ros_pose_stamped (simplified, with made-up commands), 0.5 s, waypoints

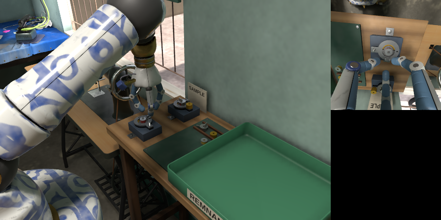R 545 226 76, 0 -1 -100, 50 87 -1, 30, tips 0 -23 146, 20 12 146, -20 12 147. Base. Camera 47 -451 588, 54 65 -53, 75 -66 -5
pose: {position: {x: 0.5447, y: 0.2264, z: 0.0759}, orientation: {x: 0.258, y: 0.966, z: -0.007, w: 0.000}}
gripper: {position: 0.0305}
thumb: {thumb_x: 0.0000, thumb_y: -0.0229, thumb_z: 0.1461}
index: {index_x: 0.0201, index_y: 0.0116, index_z: 0.1465}
middle: {middle_x: -0.0204, middle_y: 0.0118, middle_z: 0.1466}
base: {forward: 0.0000, left: 0.0000, turn_left: 0.000}

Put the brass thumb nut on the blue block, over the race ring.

pose: {position: {x: 0.5905, y: 0.1430, z: 0.0787}, orientation: {x: -0.139, y: 0.990, z: -0.005, w: -0.002}}
gripper: {position: 0.0306}
thumb: {thumb_x: 0.0000, thumb_y: -0.0231, thumb_z: 0.1460}
index: {index_x: 0.0200, index_y: 0.0122, index_z: 0.1464}
middle: {middle_x: -0.0207, middle_y: 0.0122, middle_z: 0.1459}
base: {forward: 0.0000, left: 0.0001, turn_left: 0.000}
